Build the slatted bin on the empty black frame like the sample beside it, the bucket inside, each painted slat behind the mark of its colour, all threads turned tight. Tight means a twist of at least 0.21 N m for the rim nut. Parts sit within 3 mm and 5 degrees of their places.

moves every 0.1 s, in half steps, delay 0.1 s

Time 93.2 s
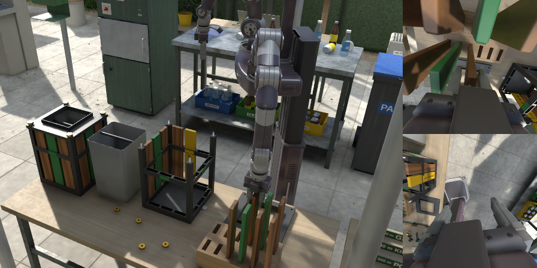C531 R503685749500600500497500600094e535568737 L559764547500600501409500542037e561640566

hold
hold
L501498503500500500463
hold
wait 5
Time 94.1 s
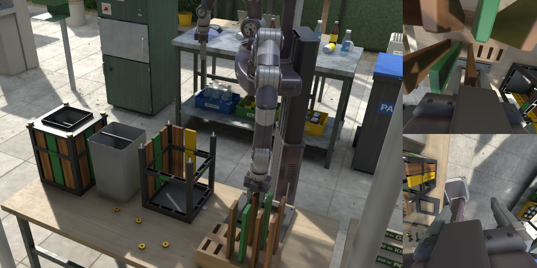C531 R503685749500600500497500600094e535568737 L559764547500600501409500542030e561640566

hold
L499492502
L499478502
L500458500
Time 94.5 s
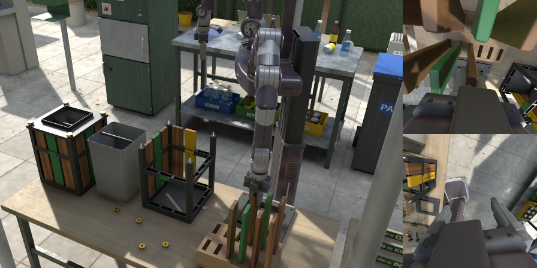C531 R503685749500600500497500600094e535568737 L559764547500600501409500542020e561639566

L501436503
L501420503
L501416503500504500500
L501412503500510500500
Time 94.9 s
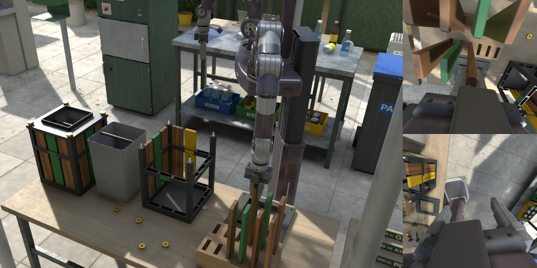C531 R503685749500600500497500600094e535568737 L559752547500600501409500542021e561627568

L499402502500518500500
L493394503500526500500
L486394507500532500500
L474396514500534500500
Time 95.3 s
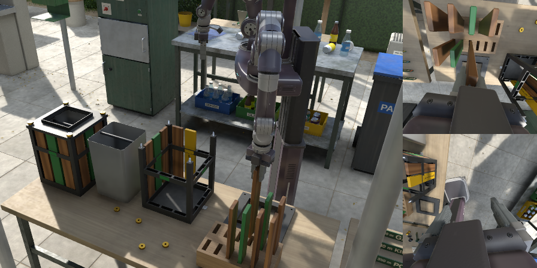C531 R503685749500600500497500600094e535568737 L559731547500600501415500553021e561609574

L461402519500534500500
L446412524500536500500
L429424530499538502500
L419440535499538502500
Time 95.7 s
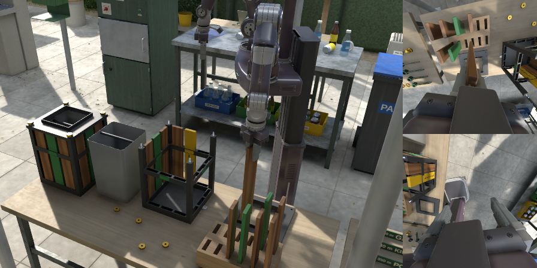C531 R503685749500600500497500600094e535568737 L551710551501600501432500573020e557592585

L412456537500536500500
L407470538500534500500
L402480542501532503500
L402490542501528503500
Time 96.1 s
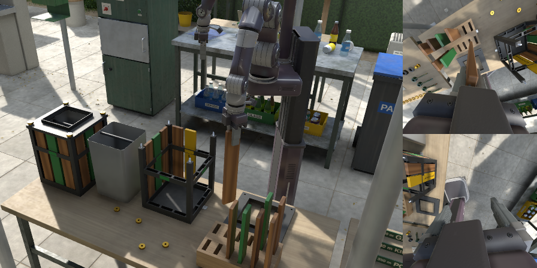C531 R503685749500600500497500600094e535568737 L532700558501600500454501589020e548585594

L399494543500528500500
L401498544502528501500
L402498542501528503500
L402498542501528503500
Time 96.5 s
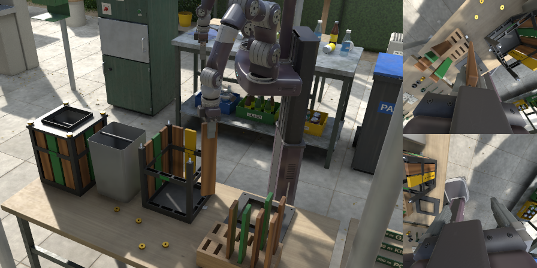C531 R503685749500600500497500600094e535568737 L510699567501600500474500597020e537586599

L401496544499526502500
L402498545499526502500
L404498546501528503500
L405498552502528501500
